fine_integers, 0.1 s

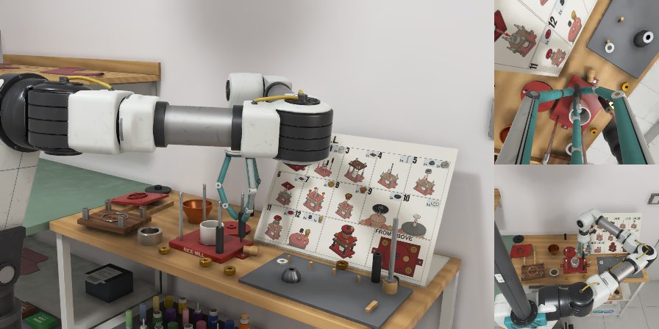R 463 -295 81, -3 -3 -100, -100 8 3, 12, tips 0 -12 199, 12 7 199, -11 6 199. Base. Camera -531 -906 471, 83 50 -22, 52 -85 2
46336,-29453,8116,21035,-22760,42,1209,0,-1155,19907,1167,669,19925,-1061,630,19891,0,0,0

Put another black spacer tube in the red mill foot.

46258,-29453,6933,21050,-22782,46,1113,0,-1255,19907,1267,669,19925,-1161,630,19891,-2,-2,0
